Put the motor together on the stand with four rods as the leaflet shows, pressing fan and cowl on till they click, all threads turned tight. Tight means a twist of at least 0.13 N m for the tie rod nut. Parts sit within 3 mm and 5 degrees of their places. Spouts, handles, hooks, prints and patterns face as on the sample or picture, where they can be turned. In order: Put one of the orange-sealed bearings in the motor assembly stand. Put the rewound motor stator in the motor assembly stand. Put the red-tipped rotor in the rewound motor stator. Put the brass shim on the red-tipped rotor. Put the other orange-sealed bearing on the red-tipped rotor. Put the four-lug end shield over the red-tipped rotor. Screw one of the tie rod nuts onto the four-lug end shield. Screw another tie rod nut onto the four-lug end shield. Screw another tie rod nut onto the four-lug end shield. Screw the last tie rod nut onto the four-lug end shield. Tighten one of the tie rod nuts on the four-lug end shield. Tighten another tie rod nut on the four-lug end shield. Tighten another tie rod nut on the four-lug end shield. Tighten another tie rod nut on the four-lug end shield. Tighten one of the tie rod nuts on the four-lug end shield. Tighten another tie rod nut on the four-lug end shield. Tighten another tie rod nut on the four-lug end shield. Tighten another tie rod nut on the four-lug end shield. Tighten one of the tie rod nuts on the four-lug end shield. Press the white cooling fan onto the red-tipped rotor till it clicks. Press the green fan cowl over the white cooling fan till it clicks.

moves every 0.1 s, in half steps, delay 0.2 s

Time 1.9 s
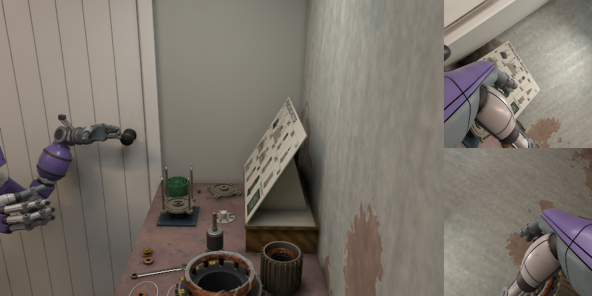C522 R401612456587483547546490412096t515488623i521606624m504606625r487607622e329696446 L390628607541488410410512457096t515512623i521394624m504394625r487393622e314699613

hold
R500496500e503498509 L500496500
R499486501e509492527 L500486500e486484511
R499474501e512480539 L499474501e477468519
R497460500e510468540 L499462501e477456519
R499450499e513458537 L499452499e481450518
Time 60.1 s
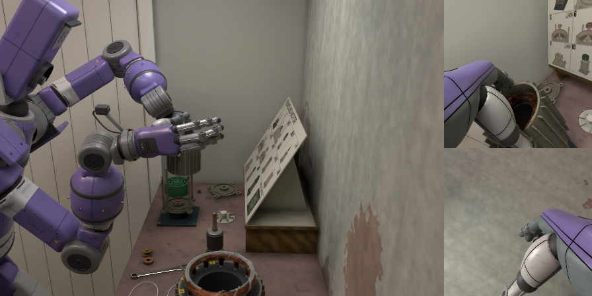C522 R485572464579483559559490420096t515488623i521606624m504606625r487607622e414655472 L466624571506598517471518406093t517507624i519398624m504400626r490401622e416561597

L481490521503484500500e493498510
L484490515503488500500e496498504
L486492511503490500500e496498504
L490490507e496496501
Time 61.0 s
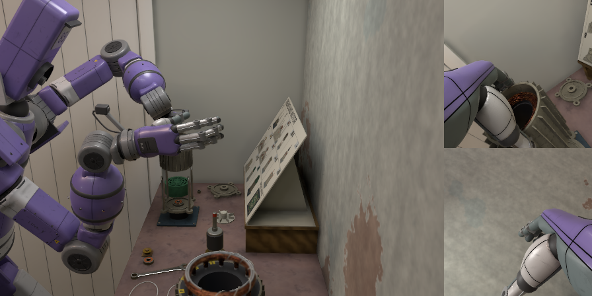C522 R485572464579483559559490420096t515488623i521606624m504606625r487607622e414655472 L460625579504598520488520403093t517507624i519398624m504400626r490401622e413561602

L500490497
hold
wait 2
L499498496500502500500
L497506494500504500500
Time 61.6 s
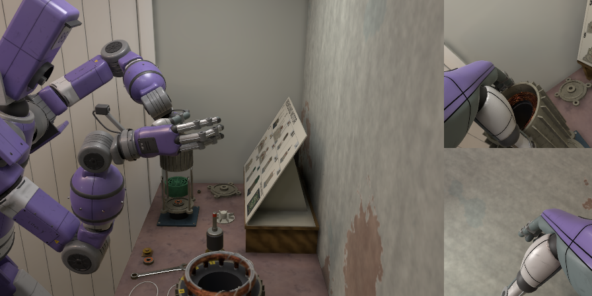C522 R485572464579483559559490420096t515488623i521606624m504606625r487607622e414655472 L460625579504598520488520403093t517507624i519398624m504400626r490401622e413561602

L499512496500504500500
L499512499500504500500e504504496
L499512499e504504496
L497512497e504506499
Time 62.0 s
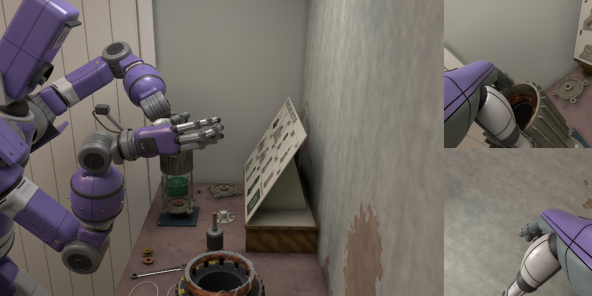C522 R485572464579483559559490420096t515488623i521606624m504606625r487607622e414655472 L460629578505598520486520403093t517507624i519398624m504400626r490401622e414562602

L497518497e507512499
L499526499e510514496
L499532499e513516490
L499532499e511518495
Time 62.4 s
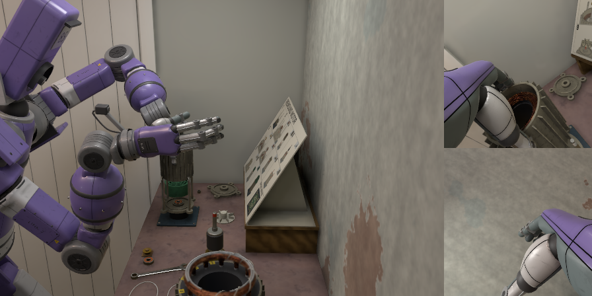C522 R485572464579483559559490420096t515488623i521606624m504606625r487607622e414655472 L460635578505598520485520403093t517507624i519398624m504400626r490401622e415565601

L497534497e513522493
L499532499e511520495
L499534499e512518492
L499532499e512516489
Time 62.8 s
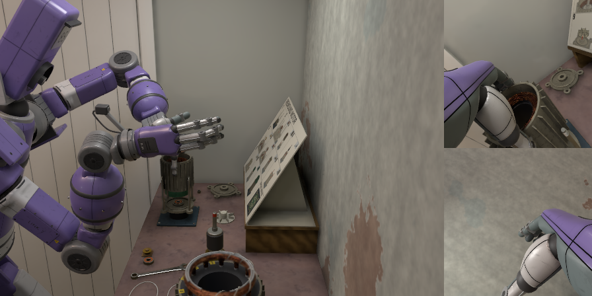C522 R485572464579483559559490420096t515488623i521606624m504606625r487607622e414655472 L460644578505598520485520403093t517507624i519398624m504400626r490401622e418569601

L497534497e512520492
L499530499e510520493
L499522499e509514495
L497512500e504508493
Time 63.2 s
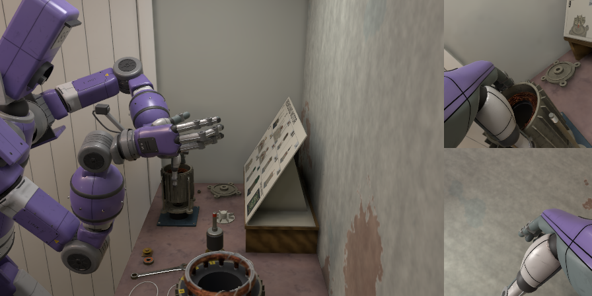C522 R485572464579483559559490420096t515488623i521606624m504606625r487607622e414655472 L460654578505598520485520403093t517507624i519398624m504400626r490401622e421574599

L497500497
hold
hold
L499488499
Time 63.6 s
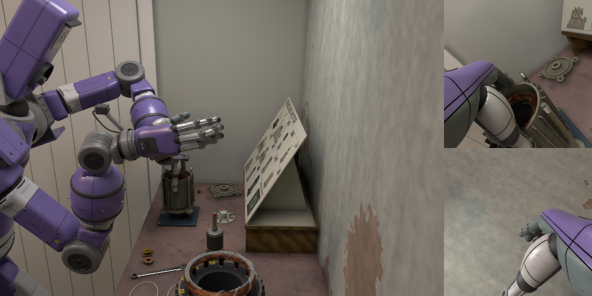C522 R485572464579483559559490419096t515488623i521606624m504606625r487607622e414655472 L460658578505598520485520403093t517507624i519398624m504400626r490401622e422577598

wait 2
L497492500
L499498501
L499502501
L499500499
hold
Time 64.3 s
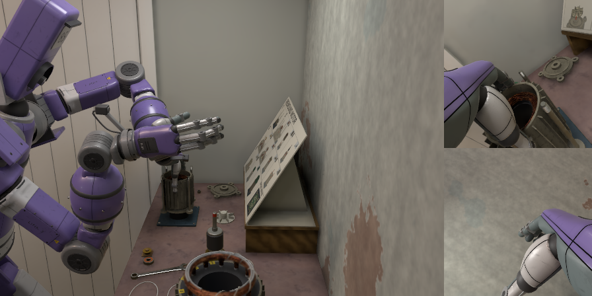C522 R485572464579483559559490420096t515488623i521606624m504606625r487607622e414655472 L460659578505598520485520403093t517507624i519398624m504400626r490401622e422578598

L499492499
hold
hold
L499502499t500463502i501523503m500513500r499503500
Lt500488502i500508502m500504500r500501500
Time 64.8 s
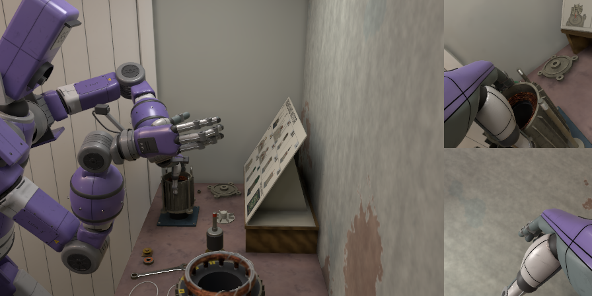C522 R485572464579483559559490420096t515488623i521606624m504606625r487607622e414655472 L460660579505598520485521403093t517507624i519398624m504400626r490401622e422579598

Lt500501500i500499500m500499500r500499500
L499500501500500500500t500501500m500499500r500499500
Lt500501500i500499501m500498500r500498500
Lt500501500i500499501m500498500r500497500
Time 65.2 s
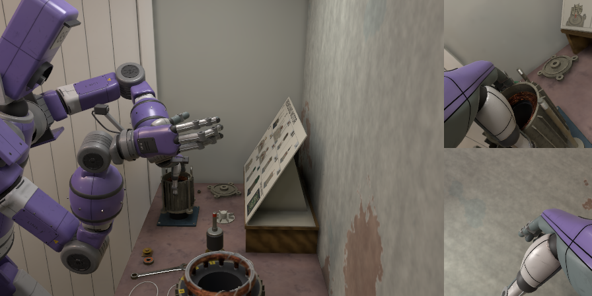C522 R485572464579483559559490420096t515488623i521606624m504606625r487607622e414655472 L460660578505598520485521403096t517508624i519396624m504399626r490401622e423579598

Lt499503499i501497499m500494499r499494500
Lt498510495i502493496m500487494r498486495
Lt498512493i502491495m500485493
Lt497512492i502491493m500493496
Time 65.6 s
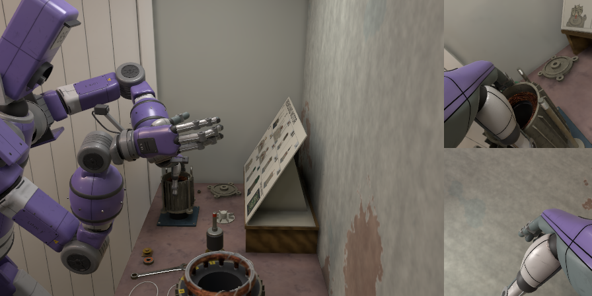C522 R485572464579483559559490420096t515488623i521606624m504606625r487607622e414655472 L460660579506598521485521403096t517512623i519391623m504396626r490397622e423579598

Lt496507494
Lt498499500i500512505m500504501r499504502
Lt499497501i500515507r499510504
L500500500t500497502i500514507r500509504
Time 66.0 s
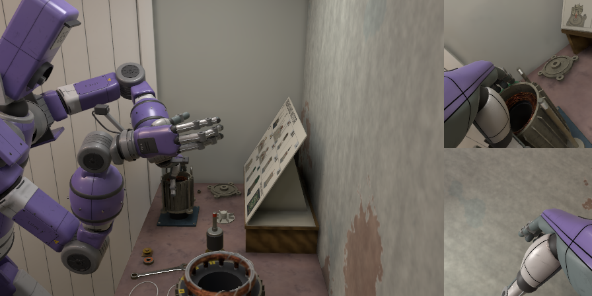C522 R485572464579483559559490420096t515488623i521606624m504606625r487607622e414655472 L460660578505598520485521403096t516527614i521383618m504384620r488385617e423579598

Lt500497501i500506502m500502501
Li500506502m500502501r500503501
Lt500500501i500490495m500498500r500490495
Lt500499501i500488493r500490495
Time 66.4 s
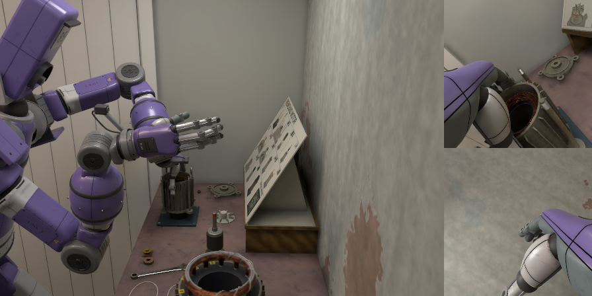C522 R485572464579483559559490420096t515488623i521606624m504606625r487607622e414655472 L460660579505598520485521403096t515523617i521394624m504387621r488394621e422579598

L501498499i501488493
L500490500i500497498
L500476500i500502501
L500454500i500503502
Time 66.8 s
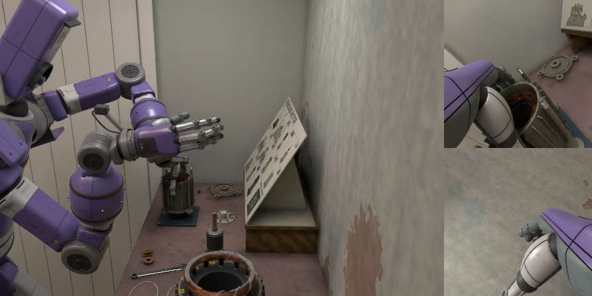C522 R485572464579483559559490419096t515488623i521606624m504606625r487607622e414655472 L460660578505598520485521403096t515521618i521384618m504386621r488385617e423579598

L500436500e483460508
L499428501e479454509
L500432500e480460508
L500446500e484472507
